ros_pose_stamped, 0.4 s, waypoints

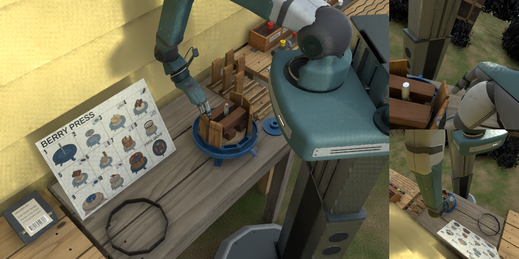R 284 -266 205, -29 -14 -95, -36 93 -3, 33, tips 15 14 125, 15 79 125, 7 44 71. Base. Camera 401 710 1153, -6 -68 -73, -100 9 -1
pose: {position: {x: 0.2840, y: -0.2659, z: 0.2052}, orientation: {x: 0.180, y: -0.970, z: 0.045, w: 0.155}}
gripper: {position: 0.0327}
thumb: {thumb_x: 0.0149, thumb_y: 0.0137, thumb_z: 0.1245}
index: {index_x: 0.0152, index_y: 0.0791, index_z: 0.1253}
middle: {middle_x: 0.0065, middle_y: 0.0437, middle_z: 0.0707}
base: {forward: 0.0000, left: 0.0000, turn_left: 0.000}

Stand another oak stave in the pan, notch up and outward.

pose: {position: {x: 0.2850, y: -0.2655, z: 0.2108}, orientation: {x: 0.183, y: -0.970, z: 0.045, w: 0.156}}
thumb: {thumb_x: 0.0148, thumb_y: 0.0142, thumb_z: 0.1245}
index: {index_x: 0.0152, index_y: 0.0790, index_z: 0.1253}
middle: {middle_x: 0.0065, middle_y: 0.0438, middle_z: 0.0735}
base: {forward: -0.0002, left: 0.0000, turn_left: 0.000}
